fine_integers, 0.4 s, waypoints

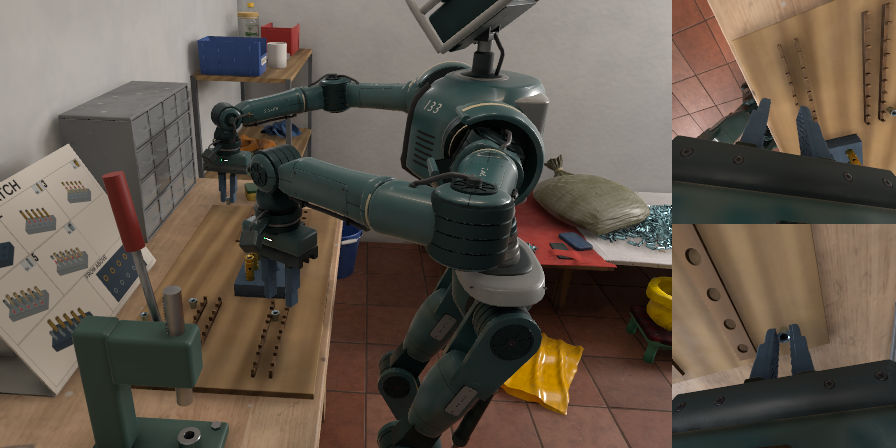R 585 -219 59, 3 2 -100, 100 -7 3, 14. L 366 340 132, -1 -1 -100, 85 -52 0, 32. Base. Camera 252 1066 598, 4 -90 -42, -100 -5 3
58524,-21878,5877,22868,21415,566,1385,36564,33969,13212,27362,15360,-170,3200,0,0,0

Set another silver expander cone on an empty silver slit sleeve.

50186,-12660,8383,17141,25775,2648,0,36548,33970,13226,27362,15358,-159,3200,-2,1,0
